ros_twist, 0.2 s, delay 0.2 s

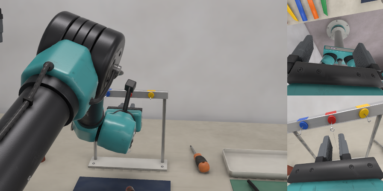R 896 -33 188, 95 32 0, 32 -95 -1, 18. L 573 180 420, 0 0 -100, 0 -100 0, 94. Camera -61 -495 525, 89 38 -26, 40 -92 2

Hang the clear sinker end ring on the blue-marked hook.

right_twist: {linear: {x: 0.003, y: -0.001, z: -0.002}, angular: {x: 0.00, y: 0.00, z: 0.00}}
right_gripper: {position: 0.018}
left_twist: {linear: {x: 0.000, y: 0.000, z: 0.000}, angular: {x: 0.00, y: 0.00, z: 0.00}}
left_gripper: {position: 0.094}
